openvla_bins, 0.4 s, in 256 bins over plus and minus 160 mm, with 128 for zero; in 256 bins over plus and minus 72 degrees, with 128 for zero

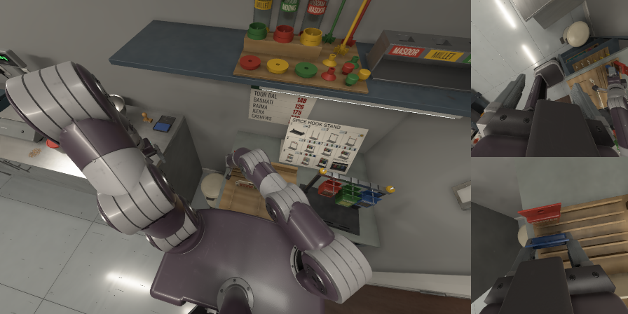R 10 35 1051, 11 7 99, 97 20 -13, 62. L -335 34 679, -1 53 85, 81 -49 31, 94. Base. Camera 985, 0 -53 -85

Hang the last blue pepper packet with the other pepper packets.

128 128 126 128 128 128 155 128 128 128 128 128 128 255 128 128 128
